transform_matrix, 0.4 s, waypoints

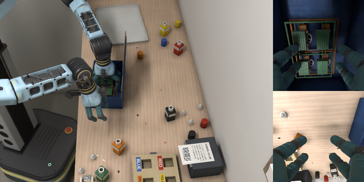R 528 -155 961, 20 6 -98, -28 96 0, 41, tips 18 -28 131, 19 29 132, -19 28 131, -19 -28 131. L 465 57 865, 5 1 -100, 96 27 5, 68, tips 19 42 131, 19 -43 131, -19 -42 131, -19 41 132. Base. Camera 869 -771 1903, -20 61 -77, 95 31 0
right matrix: -0.938 -0.280 0.203 0.528 -0.274 0.960 0.058 -0.155 -0.212 -0.001 -0.977 0.961; gripper: 0.041; thumb: 0.018 -0.028 0.131; index: 0.019 0.029 0.132; middle: -0.019 0.028 0.131; ring: -0.019 -0.028 0.131
left matrix: -0.272 0.961 0.049 0.465 0.962 0.271 0.012 0.057 -0.002 0.051 -0.999 0.865; gripper: 0.068; thumb: 0.019 0.042 0.131; index: 0.019 -0.043 0.131; middle: -0.019 -0.042 0.131; ring: -0.019 0.041 0.132
base: 0.000 0.000 0.000

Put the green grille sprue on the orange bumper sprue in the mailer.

right matrix: -0.883 -0.434 0.178 0.529 -0.423 0.901 0.096 -0.145 -0.202 0.009 -0.979 0.970
left matrix: -0.272 0.961 0.050 0.466 0.962 0.271 0.012 0.057 -0.002 0.051 -0.999 0.870; gripper: 0.067; thumb: 0.019 0.041 0.131; index: 0.019 -0.042 0.131; middle: -0.019 -0.041 0.131; ring: -0.019 0.042 0.132
